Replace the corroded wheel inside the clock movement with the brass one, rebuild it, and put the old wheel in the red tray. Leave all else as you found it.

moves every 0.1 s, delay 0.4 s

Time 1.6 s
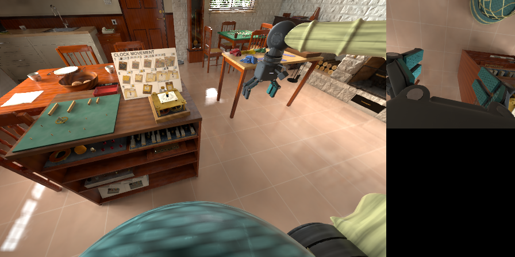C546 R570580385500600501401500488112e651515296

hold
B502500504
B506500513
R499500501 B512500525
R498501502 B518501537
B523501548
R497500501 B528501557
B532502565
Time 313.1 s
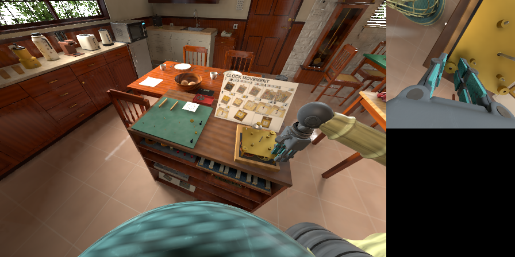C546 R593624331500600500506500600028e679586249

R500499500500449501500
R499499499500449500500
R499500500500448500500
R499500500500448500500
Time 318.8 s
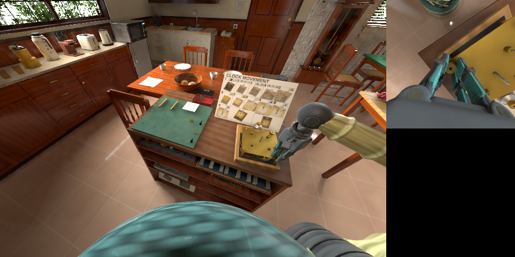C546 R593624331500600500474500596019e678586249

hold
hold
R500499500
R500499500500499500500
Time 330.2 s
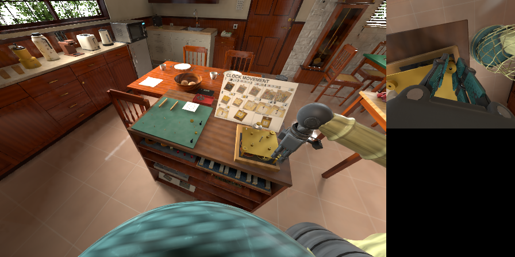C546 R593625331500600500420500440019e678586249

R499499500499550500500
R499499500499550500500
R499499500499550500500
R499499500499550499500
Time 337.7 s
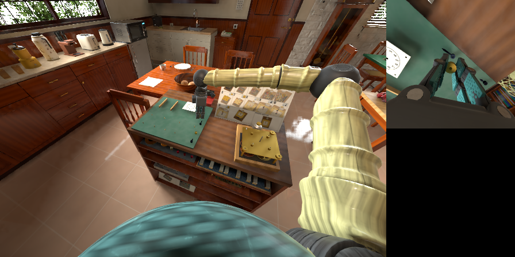C546 R506626405499600501511501401019e610549353

R547483478500465500500e540504464
R547483478500465499500e537505464
R547483479499464499500e536505462
R546483479499464500500e534508461
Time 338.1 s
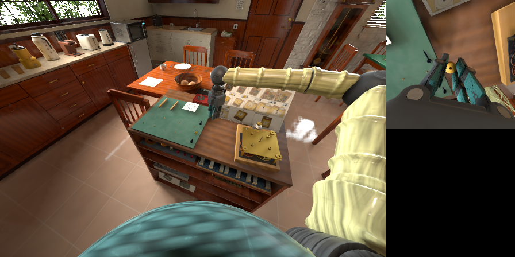C546 R527619396500600500561501421019e630550340

R545484478499465500500e532509460
R541485480499469499500e527508464
R536488483499472499500
R527496487499478499500
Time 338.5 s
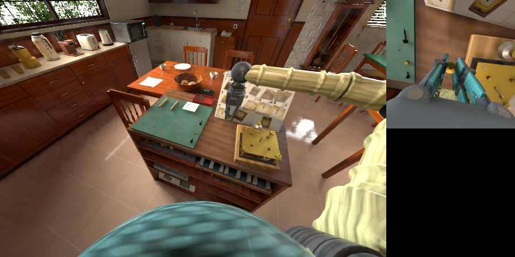C546 R547611387500600501593501463019e647551323

R520504491500483500500
R512513495500487500500
R504518498500490500500
R500513499
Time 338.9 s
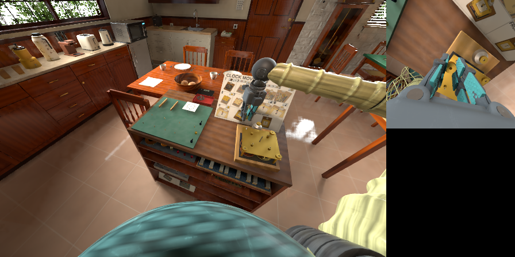C546 R564606379500600500600500507019e659555307

hold
hold
hold
hold
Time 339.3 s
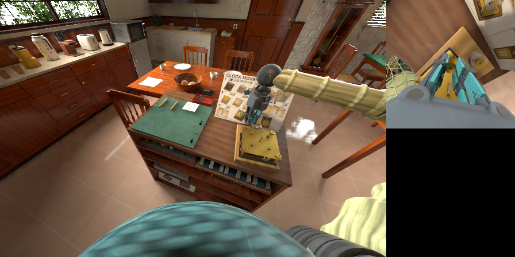C546 R569612377500600500597500525019e663559302

hold
hold
R499499500
hold
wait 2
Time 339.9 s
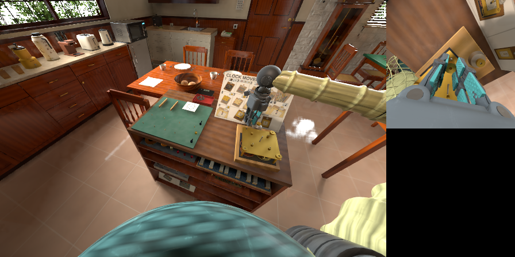C546 R569612377500600500597500525019e663559301

R499510500
R499520500
R500522501
R500516500
R499509499e500507501
Re500506501
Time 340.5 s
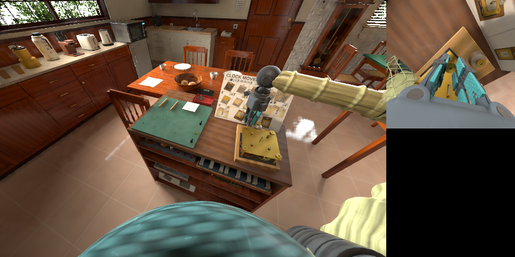C546 R569614377500600500597500524019e663559302

hold
R500499500
hold
hold
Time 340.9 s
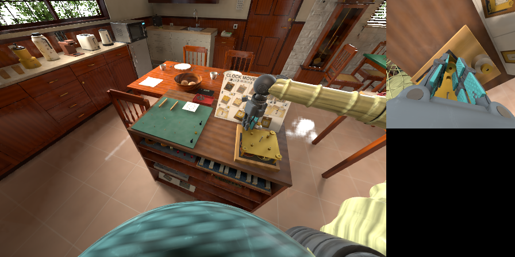C546 R569621377500600500597500525019e663562302

R499500500
R499501500
R499502500
R500504500
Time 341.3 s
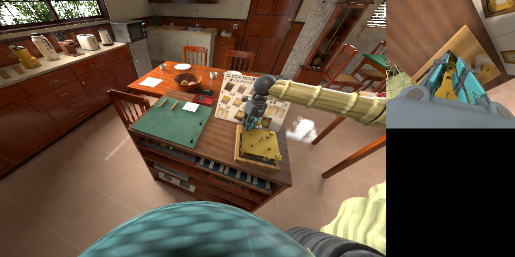C546 R569621377500600500597500524019e663562302

R500505500
R499506500
R499504500
R499499500
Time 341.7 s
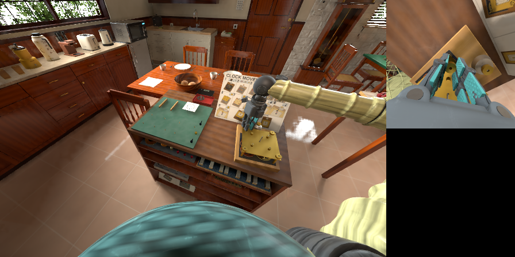C546 R569622377500600500597500525019e663563302

hold
hold
hold
hold
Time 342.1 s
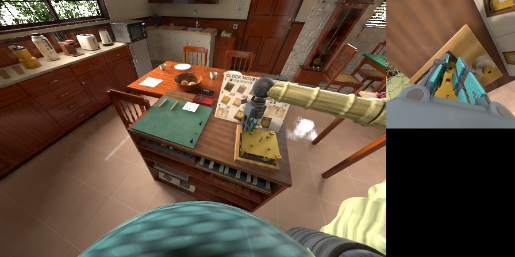C546 R569624377500600500597500524019e663563302

hold
R499500500500521500500
R499500500500543500500
R499500500500551499500e501501500
R499500500500551499500
R499500500500551500500
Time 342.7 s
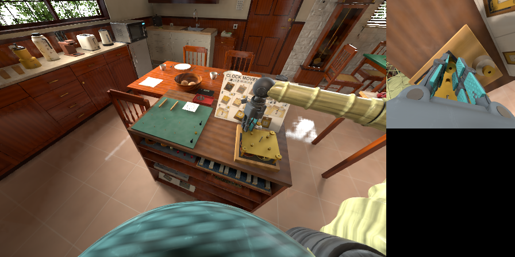C546 R569624377500600500598500521019e663563302

R499500500500552499500
R499500500500552499500e499499501
R499500500500551500500
R499500500500551500500
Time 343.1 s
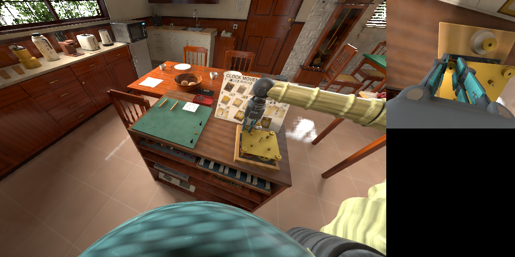C546 R569624377500600500585500447019e663563302

R499500500500552499500e500500501
R499500500500552499500
R499500500500552500500
R499500500500551500500e500500500
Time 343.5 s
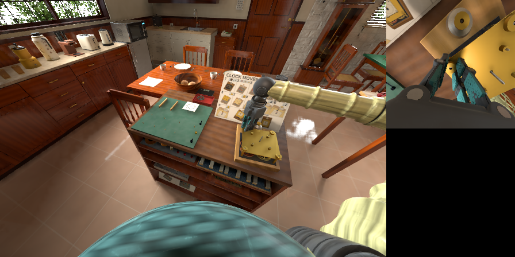C546 R569623377500600500524500403019e663561302

R499500500500551500500
R499500500500552500500
R499500500500552499500e500501501
R499500500500551500500
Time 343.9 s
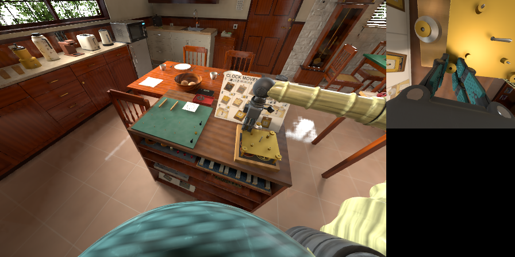C546 R569624377500600500448500415019e663561302

R499500500500551500500
R499500500500552500500
R499500500500552500500e500501500
R499500500500552500500
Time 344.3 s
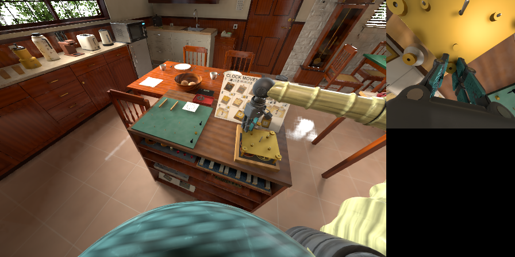C546 R569624377500600500403500476019e663561302

R499500500500552500500
R499500500500551500500e499500501
R499500500500551500500
R499500500499551500510
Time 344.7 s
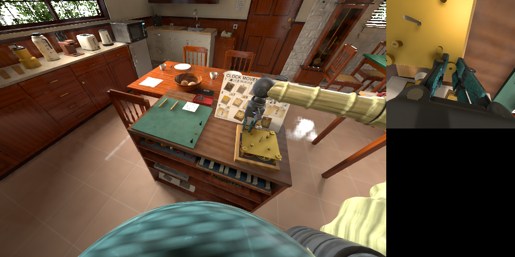C546 R569624377500600500414500551019e663561302

R499500500499536500508
R499500500500515499500
R500500499
R500500499500499500500
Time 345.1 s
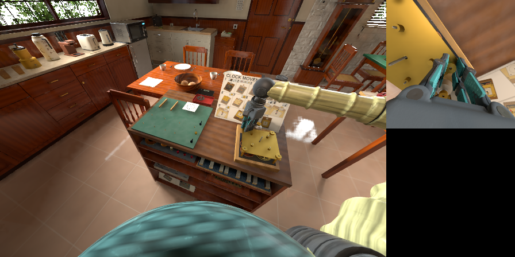C546 R569624377500600500475500597020e663560302

R500500500500484500500e501503499
R500500500500464500500
R499499500500452501500
R499499500500449501500e500502500
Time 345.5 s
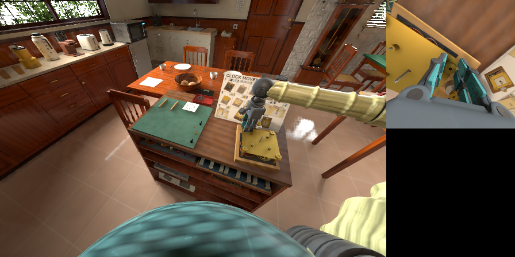C546 R569624377500600500497500600028e663559302

R499500499500448500500
R500500500500448500500
R499499500500448500500e500502501
R499499499500449500500
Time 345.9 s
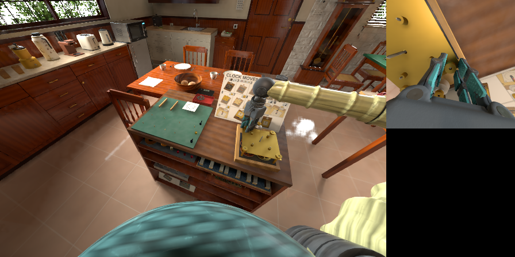C546 R569624377500600500446500584028e663559302

R499500500500449500500
R500500500500448500500e500501500
R500499500500449500500
R499499499500449501500e500503500
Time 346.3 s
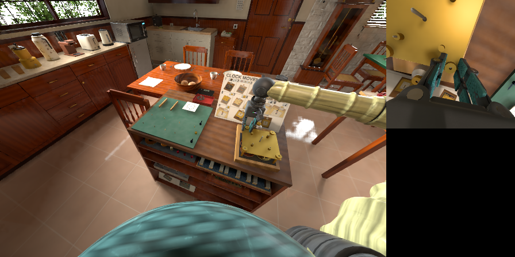C546 R569624377500600500402500521028e663561302

R499499500500448501500
R499500500500448500500
R499500500500448500500e501503500
R499500499500449500500
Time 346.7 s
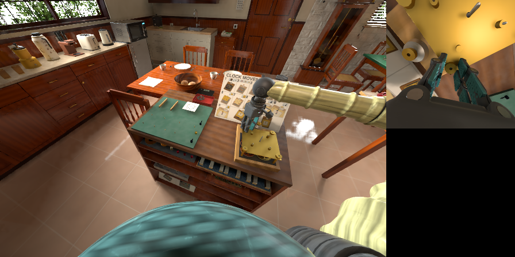C546 R569624377500600500416500446028e663561302

R500500499500449500500
R500499500500449500500
R499499500500448501500e500503500
R499500500500448501500
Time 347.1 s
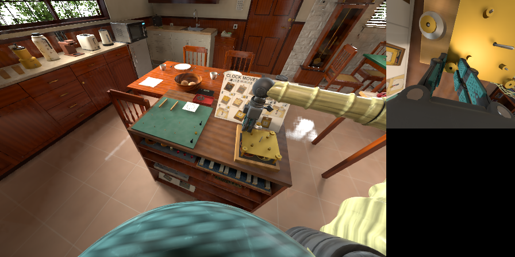C546 R569624377500600500478500402028e663562302

R500500500500449500500
R500499500500449500500
R499499499500449500500e500502500
R499500499500448500500
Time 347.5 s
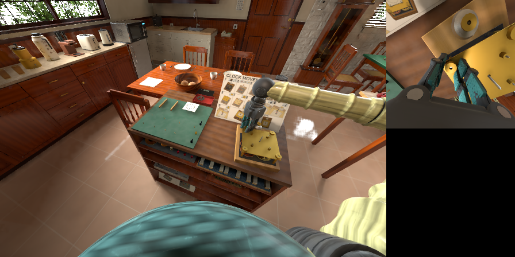C546 R569624377500600500553500415028e663562302

R500500500500448501500
R500499500500458501484e501503499
R499499500500479500500
hold
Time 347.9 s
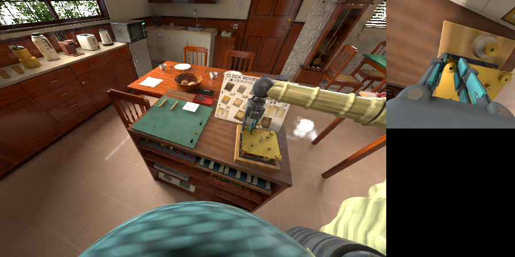C546 R569624377500600500597500477028e663562302

hold
hold
hold
R499500500500522500500
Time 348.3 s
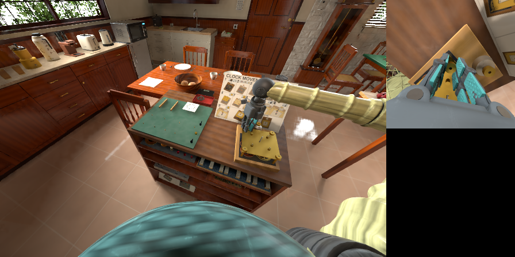C546 R569624377500600500597500525020e663563302

R499500500500543500500
R499500500500551500500
R499500500500551499500e500500500
R499500500500552499500
R499500500500552499500
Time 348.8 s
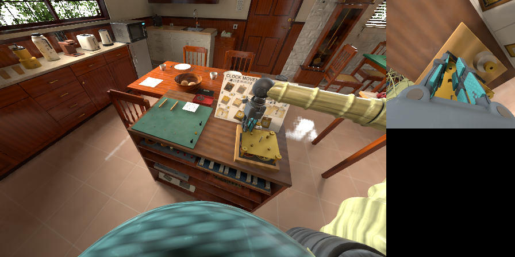C546 R569624377500600500600500503019e663563302

R499500500500551499500e500501501
R499500500500551499500
R499500500500552499500
R499500500500552499500
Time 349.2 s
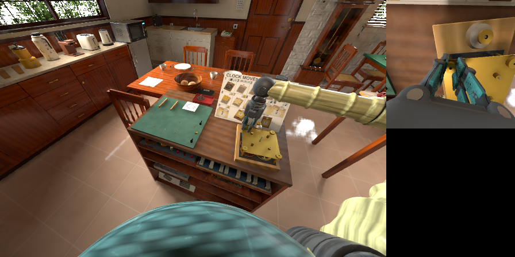C546 R569624377500600500573500432019e663561302

R499500500500551499500e500502501
R499500500500551499500
R499500500500552500504
R499500500500552500500
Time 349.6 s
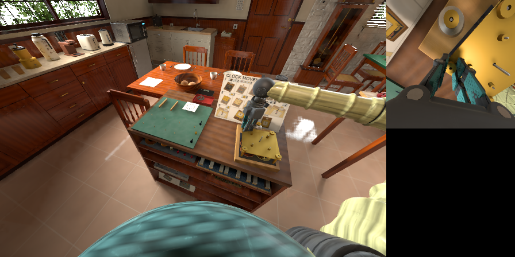C546 R569624377500600500504500400019e663562302

R499500500500551500500e500501500
R499500500500552500500
R499501500500552499500
R499501500499551499500
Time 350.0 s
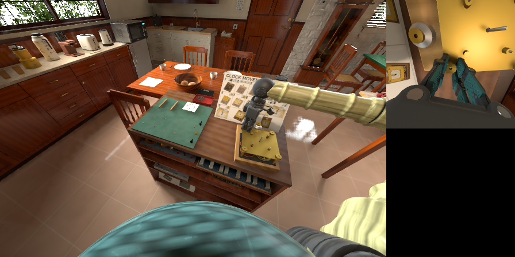C546 R569624377500600500433500426019e663562302

R499501500500551500500e500501500
R499501500500552500500
R499501499500552500500
R499501500500552500500e500501500
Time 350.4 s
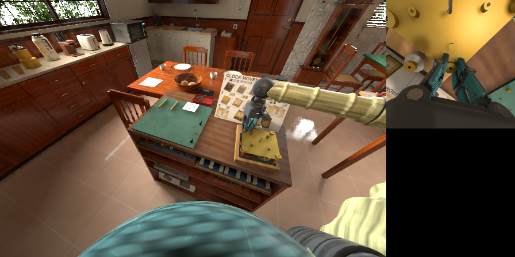C546 R569624377500600500400500495019e663561302

R499501500500551500500
R499501500500551499500
R499501500500551499510e500501501
R499501500500536500508
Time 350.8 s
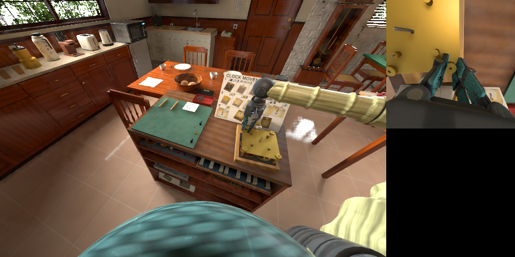C546 R569624377500600500426500567019e663560302

R499500500500516500500
hold
R500499499500499500500
R500500499500484500500
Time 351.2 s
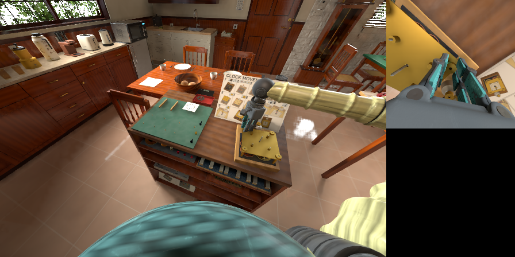C546 R569625377500600500491500600029e663561302

R500500500500463500500
R499500500500451500500
R499499500500449500500e499501501
R499499499500449500500
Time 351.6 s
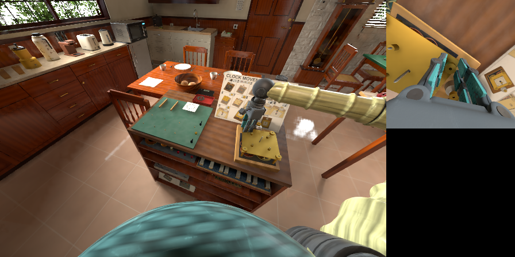C546 R569625377500600500494500600028e663561302

R500499500500449500500e500502500
R500499500500449500500
R499500500500448500500
R499500500500448500500e500503501
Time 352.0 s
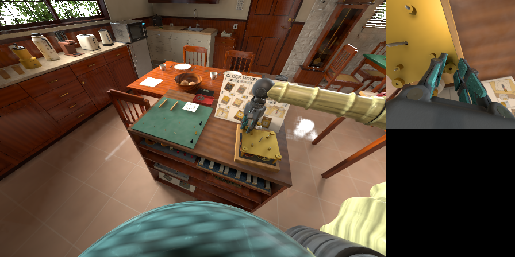C546 R569624377500600500430500572028e663560302

R499500500500448500500
R500500499500448500500
R499499499500449500500e500501500
R499499500500449500500
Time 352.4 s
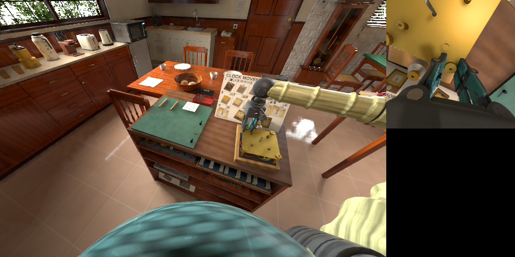C546 R569624377500600500400500502028e663560302

R499500500500449500500
R500500500500449500500e500501500
R499500499500449500500
R499500500500448500500e501504500
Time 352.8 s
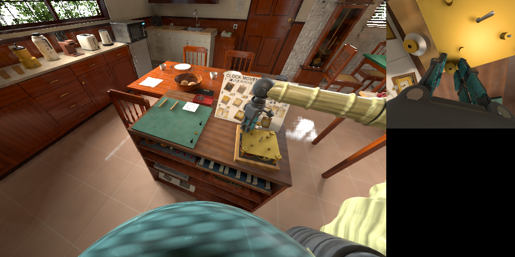C546 R569624377500600500428500431028e663561302

R499499500500448500500
R500500500499449500500
R500499500500449500500
R499499500500448501500e501503499
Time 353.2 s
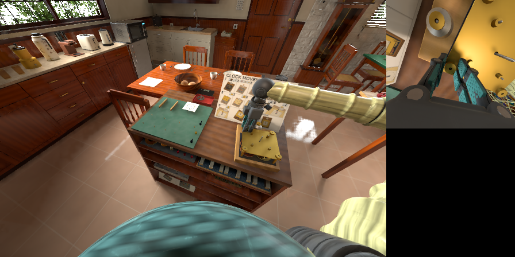C546 R569625377500600500497500400028e663561302

R499500499500448501500
R500500499500449500500
R500499500500449500500e500501500
R499499500500448500500
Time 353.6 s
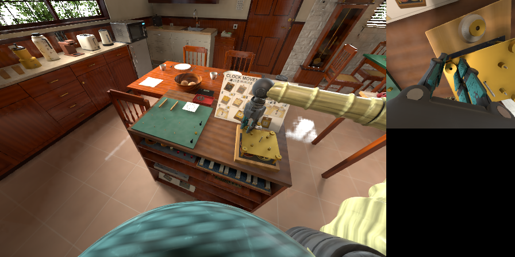C546 R569625377500600500569500427028e663562302

R499500500500458500484
R499500500500479500500
hold
hold
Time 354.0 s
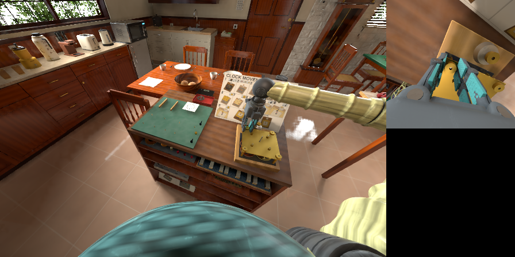C546 R569624377500600500600500497028e663562302

hold
hold
R499499499500522500500
R499500499500543500500e501502499
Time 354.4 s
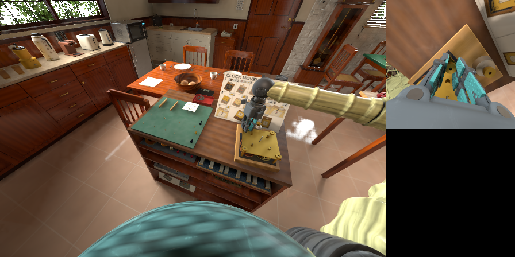C546 R569624377500600500597500525019e663562302

R499500499500551500500
R499500499500552500500
R499500499500552499500e500499500
R499500499500552499500
R499500500500552499500e500501501
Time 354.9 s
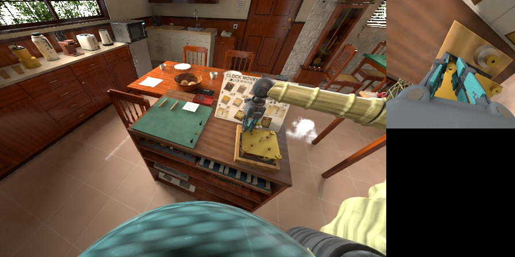C546 R569624377500600500599500484019e663562302

R499500500500552499500
R499500500500552500504
R499500500500552500500
R499500500500551499500e500501501
